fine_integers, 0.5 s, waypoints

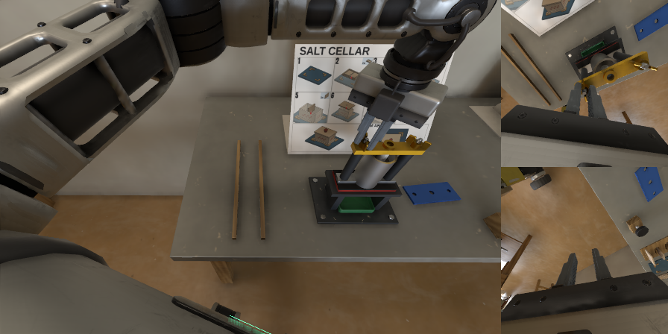R 299 -306 283, -5 -34 -94, 99 -15 0, 29. L 455 -79 224, 0 0 -100, -34 -94 0, 14. Base. Head 20 52. Camera 110 26 508, 58 21 -79, 34 -94 0
29884,-30615,28346,21895,18857,-3866,2890,45469,-7927,22419,-30913,5449,-20,1388,0,0,0,3494,9068

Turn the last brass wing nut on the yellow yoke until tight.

29913,-30640,28329,21898,18856,-3850,2890,45462,-7935,22315,-27204,15666,-34,0,1,-6,2,3476,9062
